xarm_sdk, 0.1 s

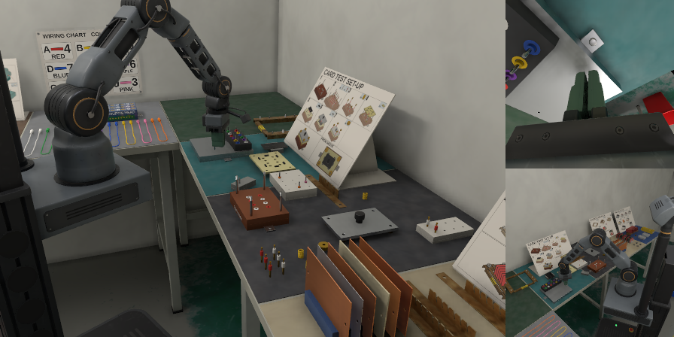R 519 39 57, -1 0 -100, -83 -56 1, 3. Base. Camera -333 -1030 557, 63 67 -40, 73 -69 -1
arm.set_servo_cartesian([519.0, 39.0, 56.9, 179.4, 0.5, -55.8])
arm.set_gripper_position(24)
base.move(0.0, 0.0, 0.0)

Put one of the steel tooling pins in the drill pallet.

arm.set_servo_cartesian([519.1, 38.6, 54.8, 179.5, 0.4, -55.7])
arm.set_gripper_position(0)
base.move(-0.1, 0.0, 0.0)
